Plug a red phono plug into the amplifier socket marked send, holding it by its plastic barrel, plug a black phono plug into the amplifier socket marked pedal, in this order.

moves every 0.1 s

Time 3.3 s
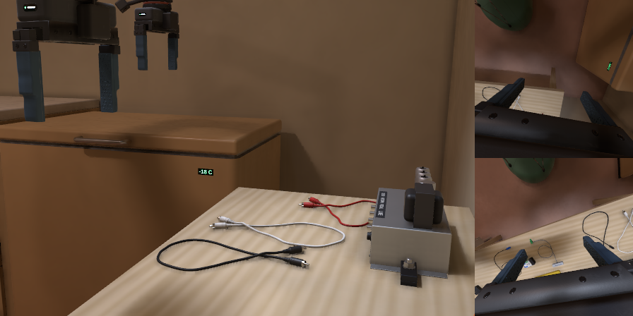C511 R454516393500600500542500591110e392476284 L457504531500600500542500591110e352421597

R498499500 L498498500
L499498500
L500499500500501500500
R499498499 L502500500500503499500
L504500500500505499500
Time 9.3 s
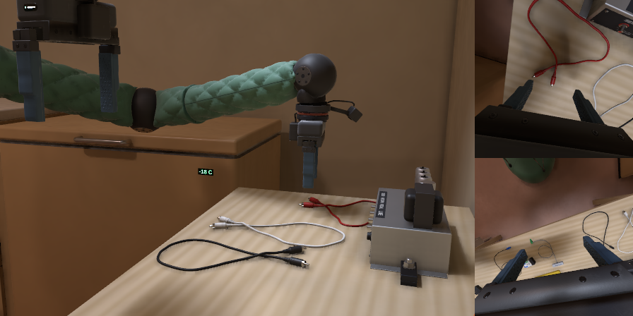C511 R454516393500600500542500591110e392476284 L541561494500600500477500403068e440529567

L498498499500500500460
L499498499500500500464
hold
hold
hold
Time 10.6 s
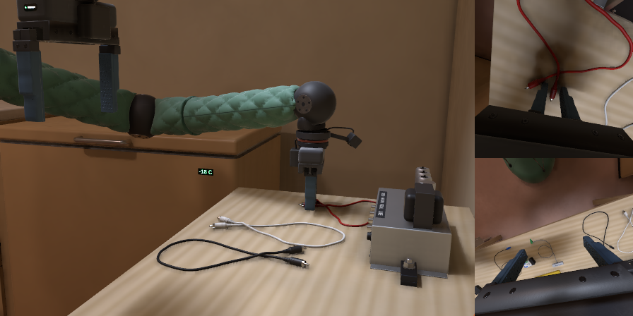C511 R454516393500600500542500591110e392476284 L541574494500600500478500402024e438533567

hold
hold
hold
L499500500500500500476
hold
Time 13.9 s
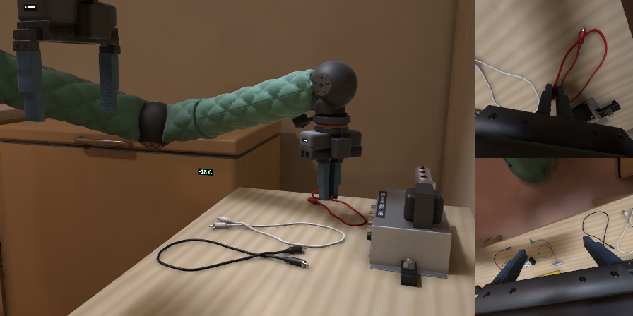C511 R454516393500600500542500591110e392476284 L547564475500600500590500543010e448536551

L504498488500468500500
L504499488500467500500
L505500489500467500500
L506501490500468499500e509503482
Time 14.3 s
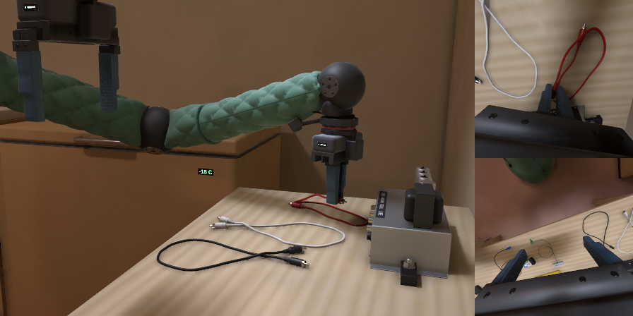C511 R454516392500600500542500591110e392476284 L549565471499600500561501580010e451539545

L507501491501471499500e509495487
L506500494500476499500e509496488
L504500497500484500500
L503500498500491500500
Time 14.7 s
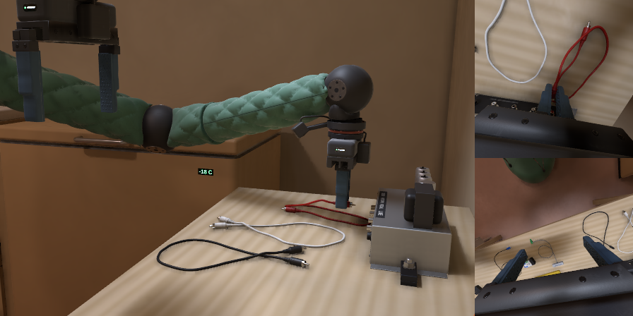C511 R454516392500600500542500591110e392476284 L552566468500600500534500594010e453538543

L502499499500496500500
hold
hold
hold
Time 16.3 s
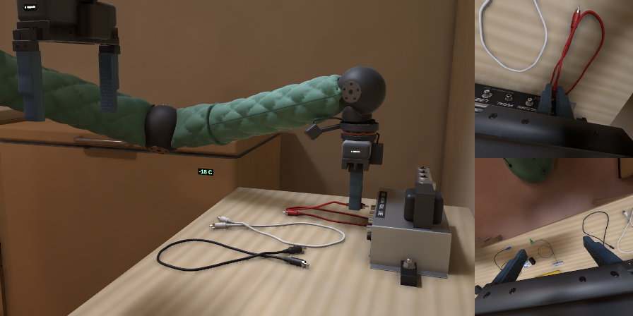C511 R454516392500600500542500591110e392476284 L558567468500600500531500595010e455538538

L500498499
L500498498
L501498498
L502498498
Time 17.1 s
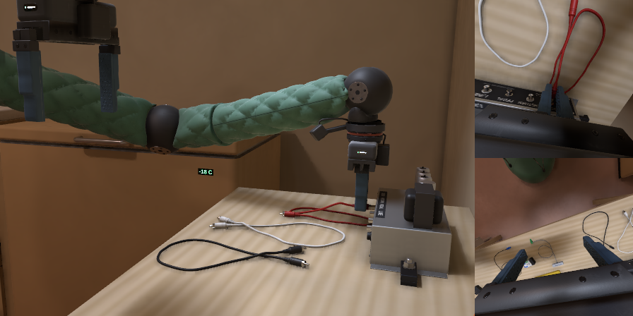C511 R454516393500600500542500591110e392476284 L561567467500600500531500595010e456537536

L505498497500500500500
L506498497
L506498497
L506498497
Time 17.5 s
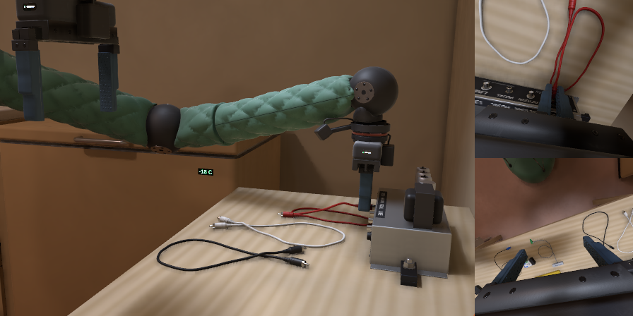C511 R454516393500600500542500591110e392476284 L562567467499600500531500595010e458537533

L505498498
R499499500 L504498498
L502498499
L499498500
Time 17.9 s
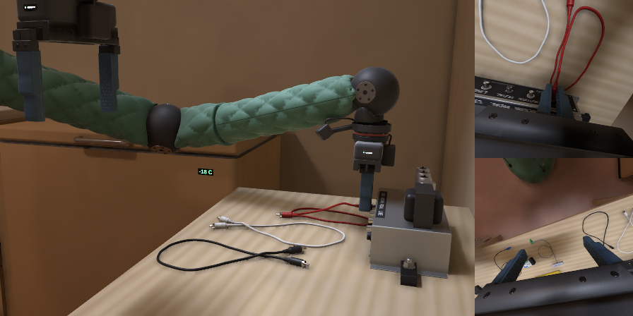C511 R454516393500600500542500591110e392476284 L562567467499600500532500595010e458537533

L498498500
L497498500
hold
R498498499
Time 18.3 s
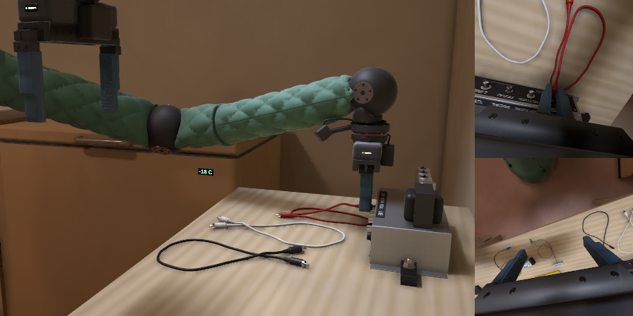C511 R455516393500600500542500591110e392476284 L562567467500600500531500595010e458537534

R498498499
hold
hold
hold
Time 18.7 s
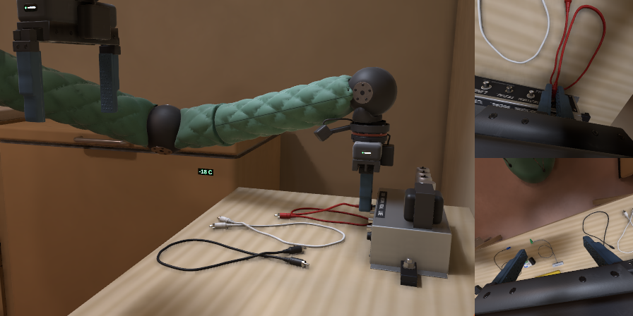C511 R454516392500600500542500591110e392476284 L562567467500600500531500595010e457537534

hold
hold
hold
hold
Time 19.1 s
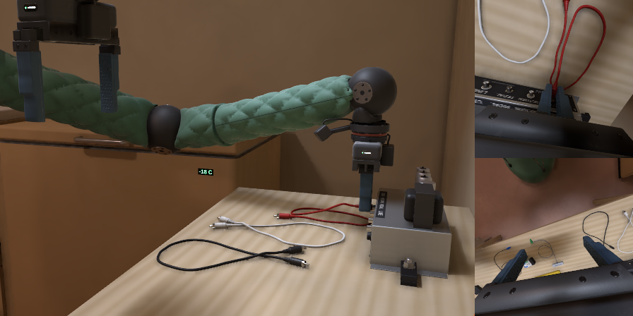C511 R454516392500600500542500591110e392476284 L562567467501600500531500595010e457537534

hold
hold
hold
hold
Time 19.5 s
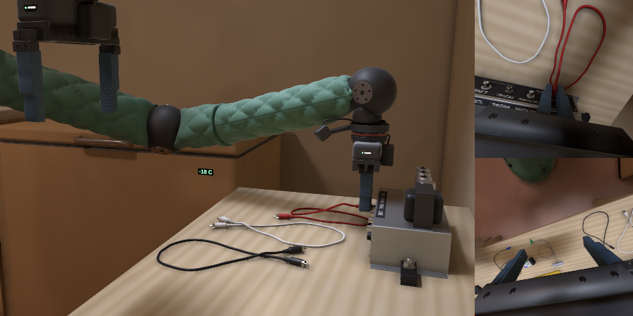C511 R454516392500600500542500591110e392476284 L562567467501600500531500595010e457537534

hold
hold
hold
hold
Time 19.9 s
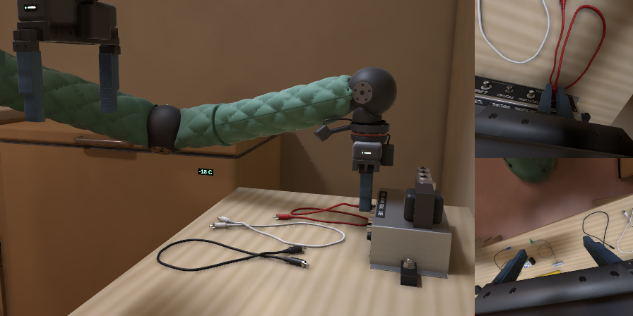C511 R454516392500600500542500591110e392476284 L562567467501600500531500595010e457537534

hold
hold
hold
hold
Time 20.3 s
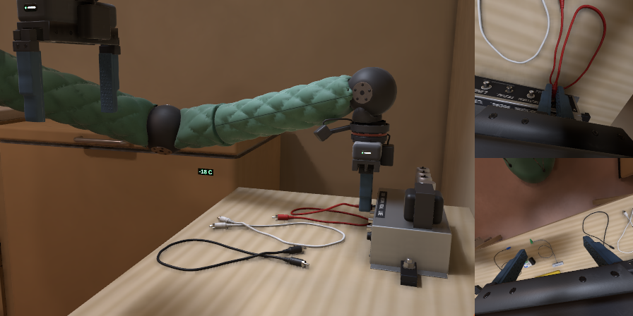C511 R454516392500600500542500591110e392476284 L562567467501600500531500595010e457537534

hold
hold
hold
hold
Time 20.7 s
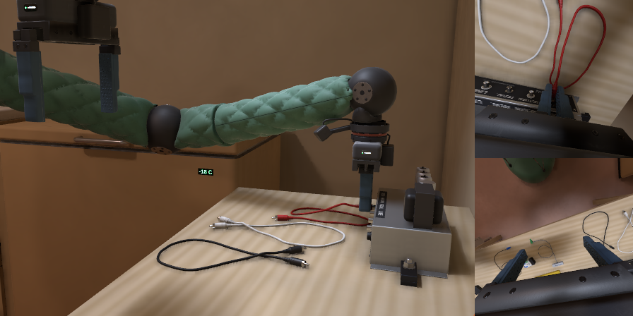C511 R454516392500600500542500591110e392476284 L562567467501600500531500595010e457537534

hold
hold
hold
hold
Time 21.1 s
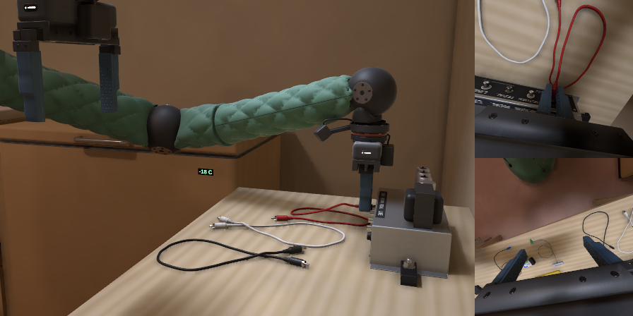C511 R454516392500600500542500591110e392476284 L562567467501600500531500595010e457537534

hold
hold
hold
hold
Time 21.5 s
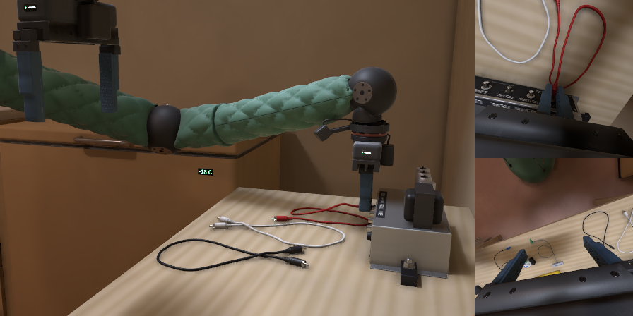C511 R454516392500600500542500591110e392476284 L562567467501600500531500595010e457537534

hold
hold
hold
hold
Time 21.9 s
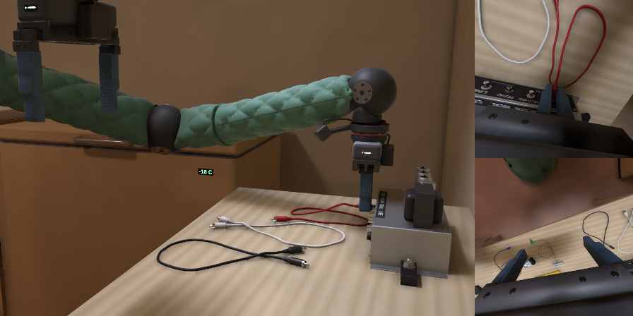C511 R454516392500600500542500591110e392476284 L562567467501600500531500595010e457537534

hold
hold
hold
hold
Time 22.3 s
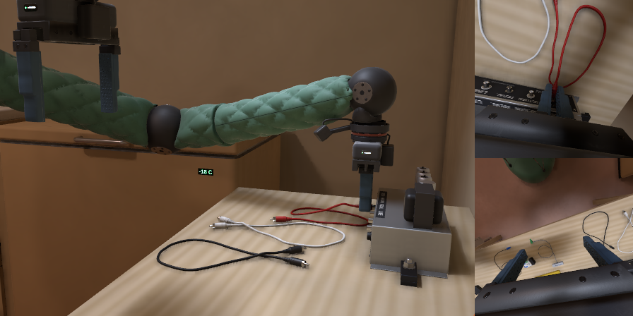C511 R454516392500600500542500591110e392476284 L562567467501600500531500595010e457537534

hold
hold
hold
hold
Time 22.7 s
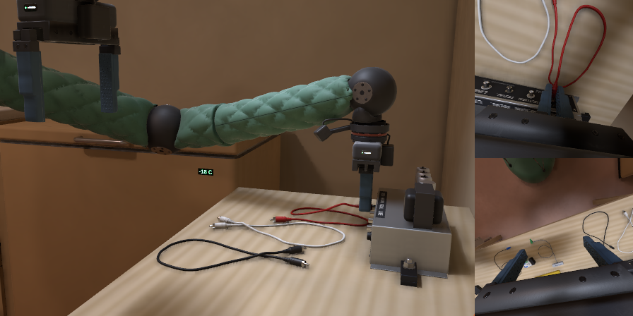C511 R454516392500600500542500591110e392476284 L562567467501600500531500595010e457537534

hold
hold
hold
hold
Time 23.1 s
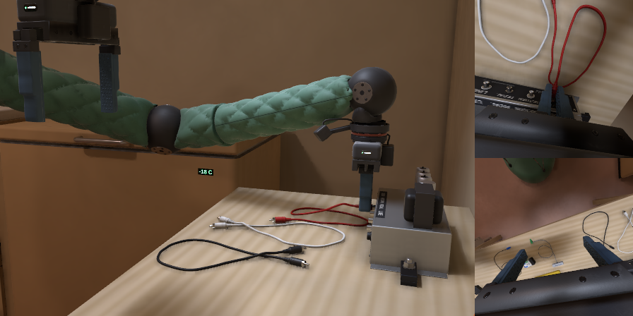C511 R454516392500600500542500591110e392476284 L562567467501600500531500595010e457537534

hold
hold
hold
hold
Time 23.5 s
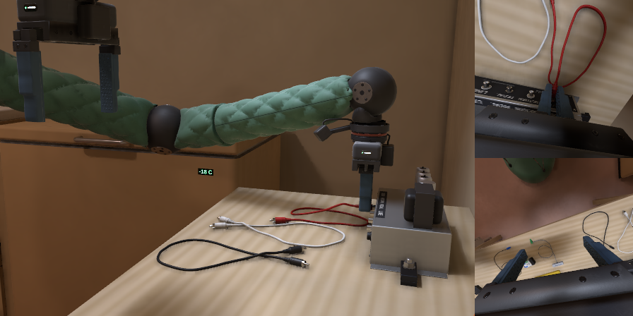C511 R454516392500600500542500591110e392476284 L562567467501600500531500595010e457537534

hold
hold
hold
hold
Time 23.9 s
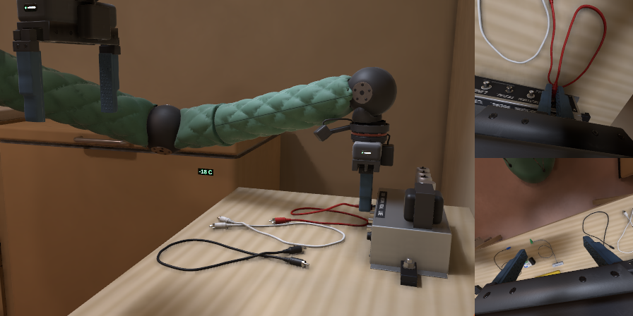C511 R454516392500600500542500591110e392476284 L562567467501600500531500595010e457537534

hold
hold
hold
hold
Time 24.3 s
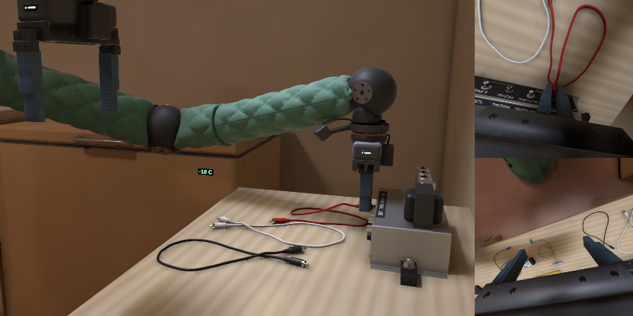C511 R454516392500600500542500591110e392476284 L562567467501600500531500595010e457537534

hold
hold
hold
hold
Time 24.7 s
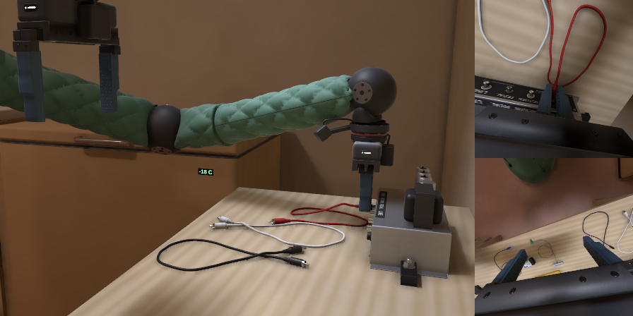C511 R454516392500600500542500591110e392476284 L562567467501600500531500595010e457537534

hold
hold
hold
hold
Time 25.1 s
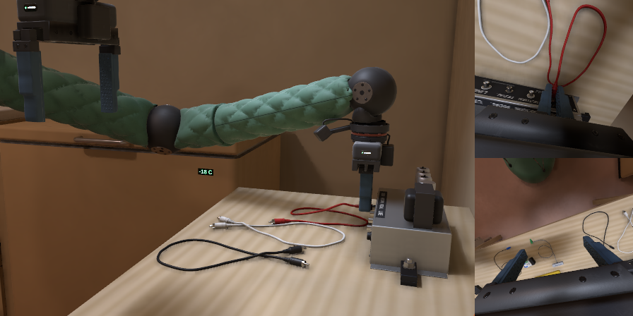C511 R454516392500600500542500591110e392476284 L562567467501600500531500595010e457537534

hold
hold
hold
L497498500500500501514
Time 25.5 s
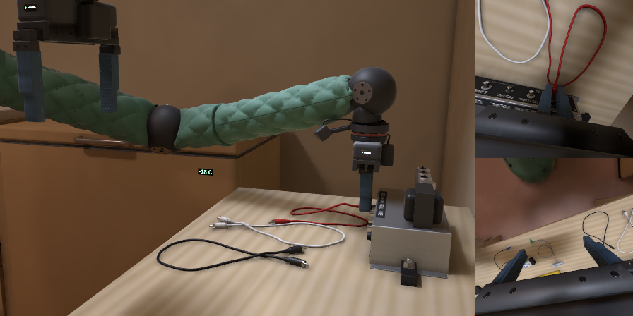C511 R454516392500600500542500591110e392476284 L562567467501600500531500595010e457537534

hold
hold
hold
R499499500 L499498500
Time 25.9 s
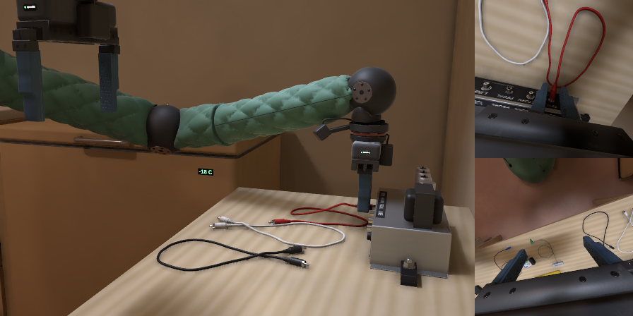C511 R454516392500600500542500591110e392476284 L562567467500600500531500595024e457537534

hold
hold
hold
hold
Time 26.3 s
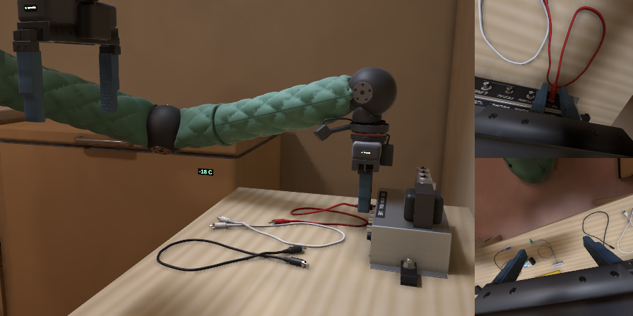C511 R454516393500600500542500591110e392476284 L562567467500600500531500595024e457537534

hold
hold
hold
hold
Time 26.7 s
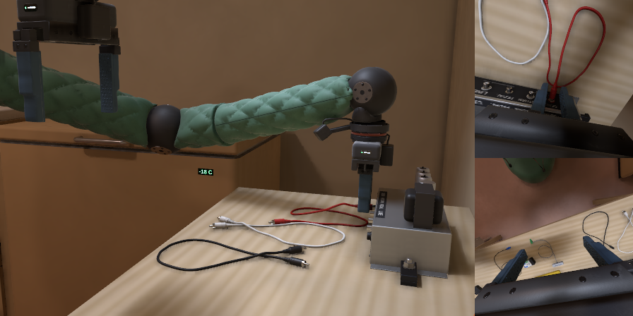C511 R454516393500600500542500591110e392476284 L562567467500600500531500595024e457537534

hold
L494486501
L488475500500499499500
L476472489500492499500e501491505
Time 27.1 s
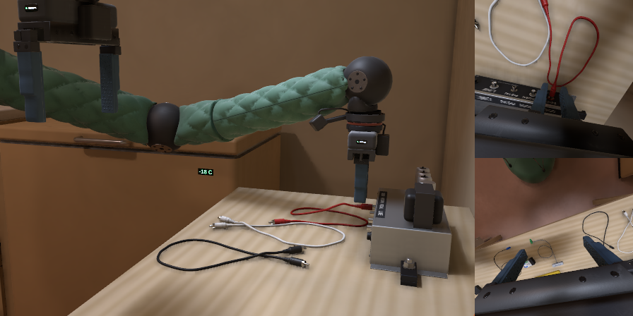C511 R454516393500600500542500591110e392476284 L559561467501600500530500595024e457536536

L465479474500484500500e501489506
L459489464500479500500e502491503
L456499456500477500500e502500496
L456504454500476501500e504499493
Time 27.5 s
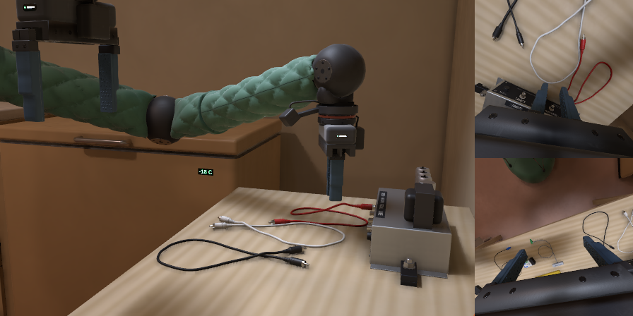C511 R454516393500600500542500591110e392476284 L543558451501600500500500600024e456532540

L456504454500475501500e505501489
L461502460500478500500e506498489
L466503465499481500500e505501488
R498498499 L474501475499486501500e504504488
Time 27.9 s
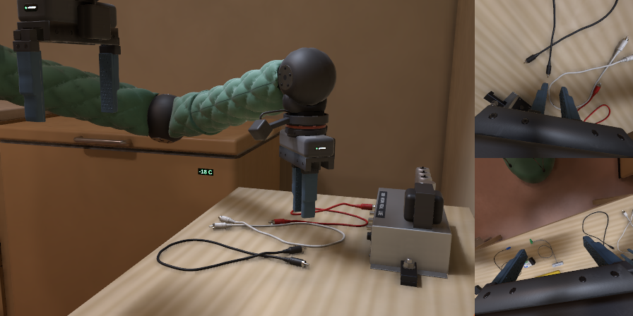C511 R454516393500600500542500591110e392476284 L528560436501600501471500596024e458531538

L480501481499490501500
L488500488500494500500
L493499492500496500500
hold
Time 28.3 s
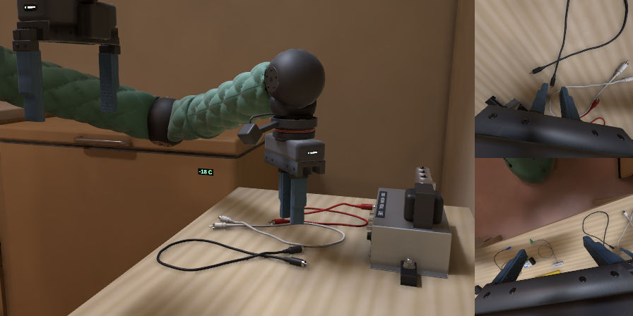C511 R454516392500600500542500591110e392476284 L524560431500600500462500593024e458533536

L498498499
hold
hold
L499507500
L500517499500501500500
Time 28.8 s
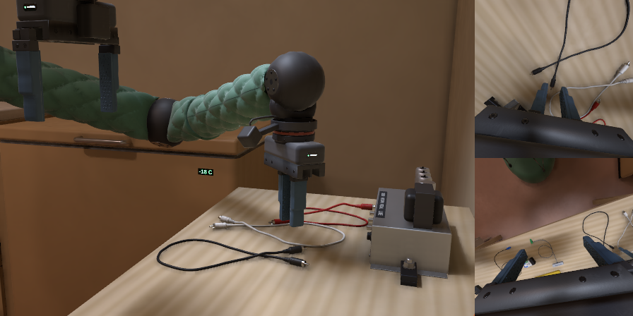C511 R454516392500600500542500591110e392476284 L524563431500600500463500593024e458533536

L500526499
L500526499500501500500
L499521499
L499513499
